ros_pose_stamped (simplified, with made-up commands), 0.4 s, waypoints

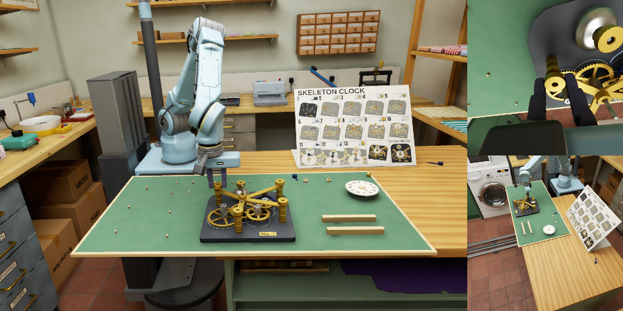R 259 -462 94, 0 0 -100, 100 2 0, 24. Base. Camera 364 -1211 482, -6 92 -38, 100 4 -5
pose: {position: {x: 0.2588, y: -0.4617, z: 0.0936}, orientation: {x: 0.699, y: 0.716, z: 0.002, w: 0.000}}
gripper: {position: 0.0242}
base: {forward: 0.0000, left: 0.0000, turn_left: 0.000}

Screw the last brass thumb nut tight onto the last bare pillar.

pose: {position: {x: 0.2565, y: -0.4650, z: 0.0923}, orientation: {x: 0.621, y: 0.784, z: 0.001, w: -0.001}}
gripper: {position: 0.0392}
base: {forward: 0.0000, left: -0.0001, turn_left: 0.000}
